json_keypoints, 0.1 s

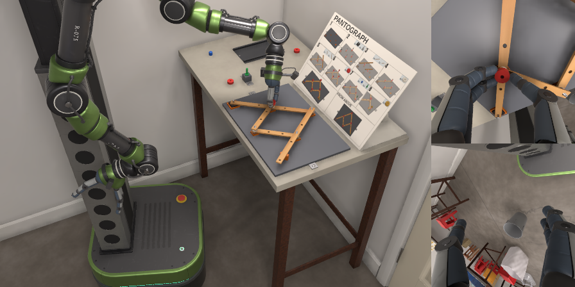R -81 -238 718, -52 -11 -85, 85 -6 -52, 126, tips 0 -75 146, 12 74 147, -12 74 147. L 524 53 853, 0 0 -100, -29 -96 0, 19, tips 0 19 145, 12 -18 146, -12 -16 146. Base. Camera 290 -1223 1869, 2 73 -69, 100 -6 -4
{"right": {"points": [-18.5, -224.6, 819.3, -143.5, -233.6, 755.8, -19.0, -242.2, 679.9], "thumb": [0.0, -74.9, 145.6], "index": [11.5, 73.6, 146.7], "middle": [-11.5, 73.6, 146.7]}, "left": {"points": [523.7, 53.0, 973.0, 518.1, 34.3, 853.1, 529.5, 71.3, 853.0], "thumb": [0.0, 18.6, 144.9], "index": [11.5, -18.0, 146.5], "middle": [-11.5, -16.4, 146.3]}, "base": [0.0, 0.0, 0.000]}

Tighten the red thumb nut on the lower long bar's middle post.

{"right": {"points": [-18.6, -224.6, 819.3, -143.6, -233.6, 755.8, -19.0, -242.3, 680.0]}, "left": {"points": [522.8, 53.1, 972.4, 515.2, 46.0, 852.4, 530.0, 60.0, 852.4], "thumb": [0.0, -4.1, 135.3], "index": [11.5, -2.0, 140.0], "middle": [-11.5, -2.8, 140.8]}, "base": [-0.1, 0.1, 0.000]}
